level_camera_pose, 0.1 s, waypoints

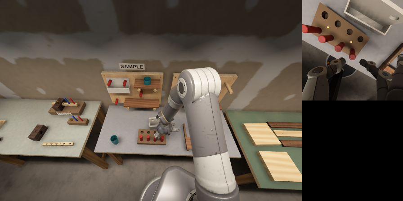R 95 889 388, 0 100 0, 88 0 47, 41, tips 0 -33 176, 30 124 157, 0 31 178, -30 125 157. Base. Head 28 50. Camera 1044, 0 77 64, 100 0 0
R524722347500600500588500547041t500500500i500500500m500500500r500500500 B500500500 E500500

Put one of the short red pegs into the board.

R523723347500600501588500547042
